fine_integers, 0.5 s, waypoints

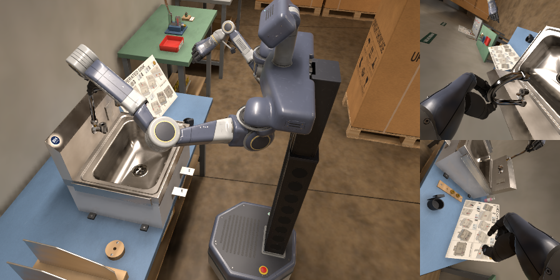R 461 -484 1072, 54 -19 -82, 47 88 10, 12, tips 15 28 124, 15 67 126, 7 43 74, -10 40 66, -22 39 60. L 665 172 1286, 47 0 -88, 0 100 0, 6, tips 16 -35 124, 24 -58 126, 5 -55 124, -10 -43 56, -22 -42 51. Base. Camera 68 975 1927, 15 -71 -69, -97 -22 2
46052,-48425,107202,6524,24501,-652,1243,1479,2765,12420,1515,6699,12578,662,4318,7383,-1005,4034,6610,-2172,3935,5954,66512,17167,128623,35,26537,0,635,1600,-3537,12354,2367,-5821,12579,476,-5524,12448,-1030,-4282,5574,-2182,-4160,5082,0,0,0

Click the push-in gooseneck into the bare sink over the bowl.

46041,-48503,107158,6519,24501,-649,1238,1468,2776,12420,1508,6646,12575,665,4312,7346,-1003,4032,6551,-2153,3936,5957,68630,12163,127121,47,26656,45,0,1650,-5269,11712,2092,-4470,12061,512,-4822,12090,-1052,-4245,5595,-2142,-4156,5079,6,4,1
